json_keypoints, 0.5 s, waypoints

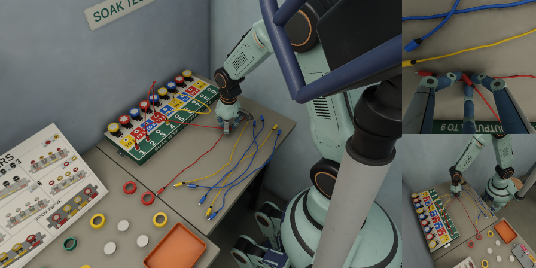R 372 -91 16, -1 -3 -100, 50 86 -3, 18, tips 0 -25 147, 10 6 147, -12 7 147. Base. Camera -1 489 781, 43 -49 -76, -77 -64 -3
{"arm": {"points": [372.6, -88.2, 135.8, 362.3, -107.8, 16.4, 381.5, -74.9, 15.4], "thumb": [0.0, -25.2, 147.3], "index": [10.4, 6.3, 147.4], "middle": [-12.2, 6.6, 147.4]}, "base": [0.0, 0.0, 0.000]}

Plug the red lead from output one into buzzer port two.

{"arm": {"points": [372.7, -88.3, 133.3, 366.3, -101.3, 13.6, 377.5, -82.0, 13.0], "thumb": [0.0, -20.9, 143.6], "index": [6.3, 1.8, 143.7], "middle": [-0.7, 3.9, 142.2]}, "base": [0.1, 0.0, 0.000]}
